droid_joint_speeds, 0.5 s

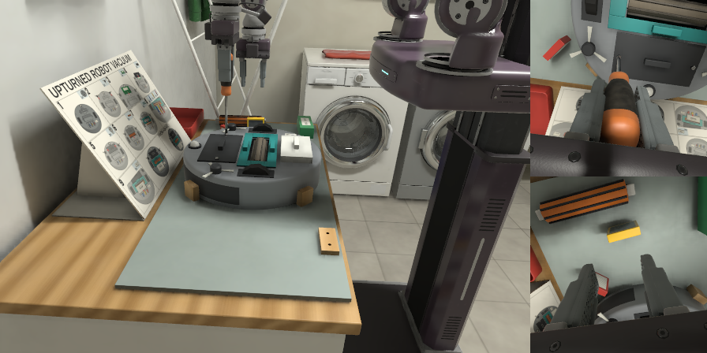R joints 4 24 38 85 0 33 -93, 459 -214 172, 0 0 -100, -100 1 0, 46. L joints -23 36 21 70 -1 52 20, 509 3 239, 1 0 -100, 5 100 0, 30. Torso joints 792. Base. Camera 386 914 436, 2 -89 -46, -100 -4 3

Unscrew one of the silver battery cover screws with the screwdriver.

[0.00, 0.00, 0.00, 0.00, 0.00, 0.00, 0.00, 0.51, 0.01, -0.03, -0.02, 0.01, 0.01, 0.04, -0.80, 0.78, 0.000, 0.000, 0.000, 0.000]
